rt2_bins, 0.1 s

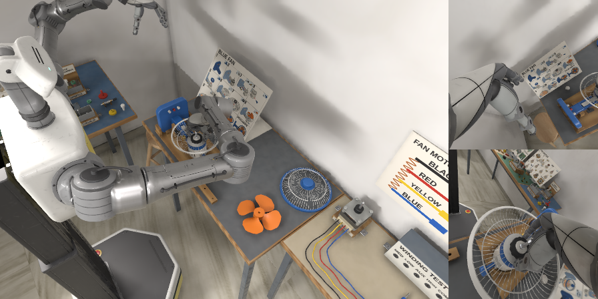R 545 95 932, 2 1 -100, -54 84 0, 35, tips 13 16 134, 17 87 136, 6 47 72, -11 45 64. L 529 384 1314, 0 0 -100, -100 0 0, 104, tips 9 10 133, 25 -112 135, 7 -113 135, -11 -113 131. Base. Camera 121 -718 1959, 36 52 -77, 83 -56 1

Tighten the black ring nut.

0 128 128 128 128 127 148 182 128 128 128 128 128 128 128 128 128 128 128 128 128 128 128 128 128 128 0 128 128 128 128 128 128 128 128 128 128 128 128 128 128 128
